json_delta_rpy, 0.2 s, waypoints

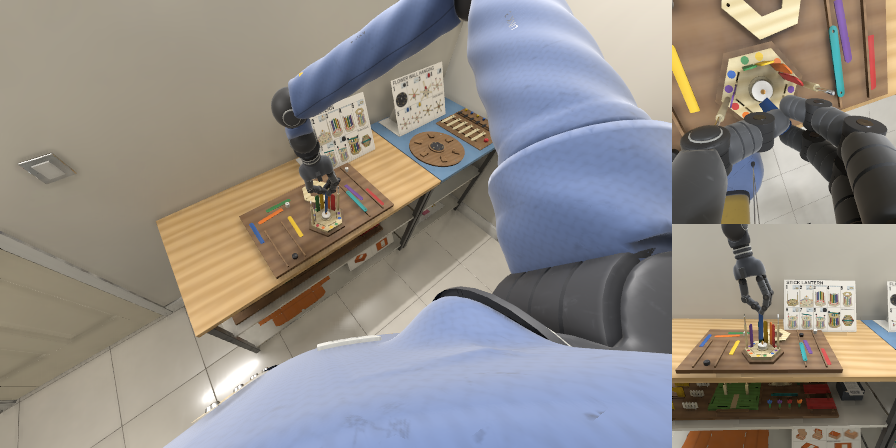R 711 -197 222, 10 -24 -97, -4 -97 23, 0, tips 0 -6 175, 15 5 176, -15 6 178. Base. Head -20 55. Camera 125 -30 878, 53 -19 -82, -34 -94 0

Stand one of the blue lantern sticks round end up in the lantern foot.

{"arm": {"position": {"x": 21.6, "y": 24.1, "z": -6.4}, "rotation": {"roll": -0.4, "pitch": -0.8, "yaw": 20.0}, "thumb": {"thumb_x": 0.0, "thumb_y": 8.4, "thumb_z": -4.0}, "index": {"index_x": 0.0, "index_y": -5.9, "index_z": -2.6}, "middle": {"middle_x": 0.0, "middle_y": -9.8, "middle_z": -4.0}}, "head": {"pan": 0.1, "tilt": 0.0}}
